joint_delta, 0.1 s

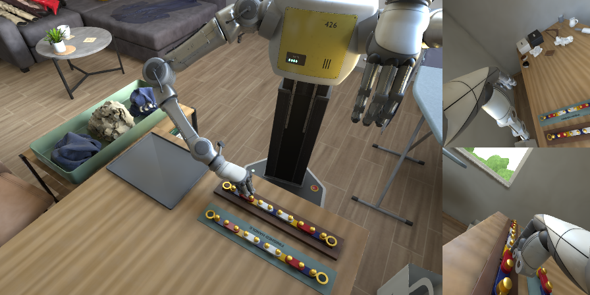R joints 38 55 -83 99 -20 16 67, 488 -81 58, 6 43 -90, 21 88 43, 0, tips 22 47 87, 19 50 134, 6 47 80, -10 43 71. L joints 100 63 -58 123 83 -96 81, 581 129 581, 0 0 -100, -100 0 0, 104, tips 9 10 133, 25 -112 135, 6 -113 135, -11 -113 131. Torso joints 774. Base. Camera 1056 45 863, -66 -27 -71, -37 93 -1

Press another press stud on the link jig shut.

R504498495498498495501500t500500500i500500500m500500500r500501501 L500500500501500500500500 B500500500
